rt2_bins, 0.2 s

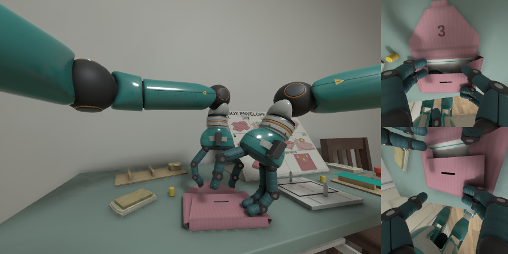R 466 -28 54, -13 55 -83, 19 -81 -56, 66, tips 0 -42 142, 12 42 143, -12 41 143. L 554 3 42, -11 2 -99, 8 -100 -3, 66, tips 0 42 142, 12 -41 142, -12 -41 142. Base. Head 9 0. Camera 185 14 191, 99 15 0, 15 -99 0

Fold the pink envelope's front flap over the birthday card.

0 129 128 124 126 136 128 118 128 128 128 128 128 128 128 128 128 141 131 144 128 128 128 124 128 127 127 128 128 128 128 128 128 128 128 128 128 128
